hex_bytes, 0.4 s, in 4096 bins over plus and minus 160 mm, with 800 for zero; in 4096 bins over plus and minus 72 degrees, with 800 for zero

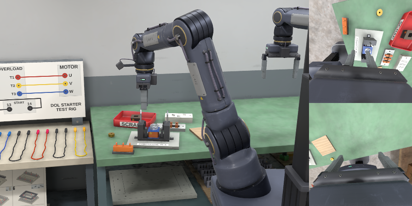R 488 339 1523, 0 100 0, 100 0 3, 110. L -34 419 1386, 0 100 0, 7 0 100, 33. Base. Camera 577, 0 29 96, 100 0 0

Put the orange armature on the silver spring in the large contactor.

800800800800800800000A7452AA0C7FE7FE80EB31800800800
